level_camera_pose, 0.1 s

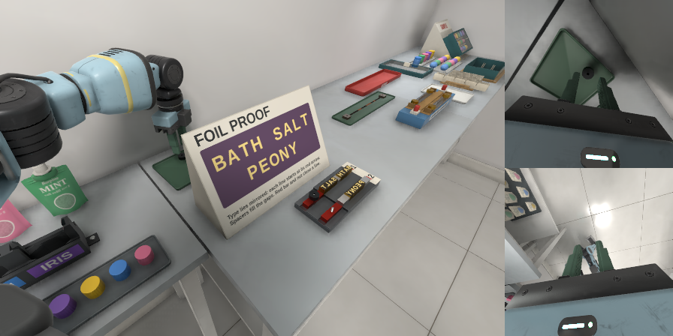R 437 257 -14, -2 100 1, 63 1 -77, 26. L -211 389 560, -1 100 0, 27 0 96, 34. Base. Head 21 40. Camera 1241, 0 65 76, 100 0 0
R609564247498600501563501423026 L447597390499600500527500596034 B500500500 E500500

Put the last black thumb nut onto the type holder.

L447602390499600500527501596034
